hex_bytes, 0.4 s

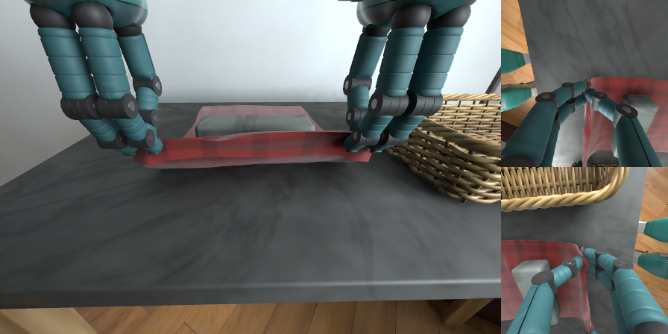R 111 74 182, 1 100 0, -1 0 -100, 0, tips 0 -8 146, 12 6 147, -12 5 147. L -103 74 176, 1 100 0, 0 0 100, 0, tips 0 9 146, 12 -5 147, -12 -3 147. Base. Head 0 32. Camera 138, 0 52 85, 100 0 0

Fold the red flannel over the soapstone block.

80669C6E1800800800FFB8008008008008008008008008007FE98E6AE800800800FFF800800800800800800800800800800800800800800
